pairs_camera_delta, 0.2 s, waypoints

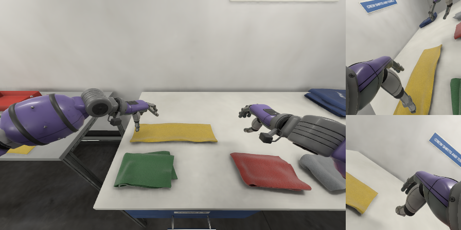R 292 30 470, 0 42 91, 0 -91 42, 46, tips 14 17 124, 21 77 126, 4 78 126, -13 78 121. L -118 27 529, 16 63 76, -68 63 -38, 96, tips 15 10 123, 23 -101 126, 6 -105 125, -10 -40 67. Base. Head 0 40. Camera 1289, 0 -76 -64

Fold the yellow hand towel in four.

R: position x=+0 y=+0 z=+1 grip=+1 thumb thumb_x=+0 thumb_y=+1 thumb_z=+0 index index_x=+0 index_y=+0 index_z=+0 middle middle_x=+0 middle_y=+0 middle_z=+0 ring ring_x=+0 ring_y=-1 ring_z=+0 | L: position x=+17 y=+3 z=+11 rotation rx=-0.5 ry=+5.2 rz=+7.0 grip=-1 thumb thumb_x=+0 thumb_y=-2 thumb_z=+1 index index_x=+0 index_y=-2 index_z=-1 middle middle_x=+0 middle_y=+1 middle_z=+0 ring ring_x=+0 ring_y=+0 ring_z=+0 | base forward=+0 left=+0 turn_left=+0.0
